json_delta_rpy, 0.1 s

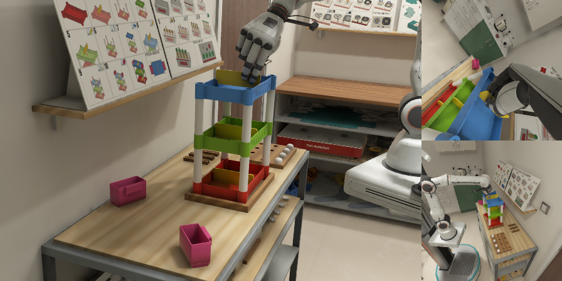R 450 342 393, 32 20 -93, -44 90 4, 0, tips 21 54 176, 34 76 178, 9 75 178, -15 61 80, -31 59 72. Base. Camera -497 1471 667, 66 -68 -31, -71 -71 3

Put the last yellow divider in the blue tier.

{"arm": {"position": {"x": 0.0, "y": 0.0, "z": -5.2}}}
